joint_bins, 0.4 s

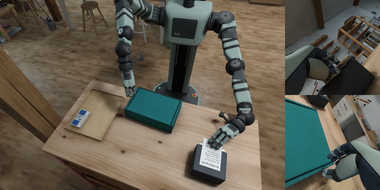R joints 133 20 34 79 25 -26 -43, 631 -157 135, -4 0 -100, 90 43 -4, 26, tips 13 20 104, 18 57 105, 3 60 105, -11 59 102. L joints 74 24 71 15 -42 -33 -64, 768 241 81, 69 -48 -55, -44 32 -84, 0, tips 14 -35 103, 23 -45 105, 3 -45 104, -11 -41 102. Torso joints 683. Base. Camera 1118 90 773, -58 -24 -78, -31 95 -5

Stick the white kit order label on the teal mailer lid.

127 127 127 126 125 126 122 82 128 128 128 128 128 128 128 127 128 128 128 128 136 136 102 143 117 147 144 0 128 128 128 128 129 127 128 128 128 128 129 128 128 128 128 128
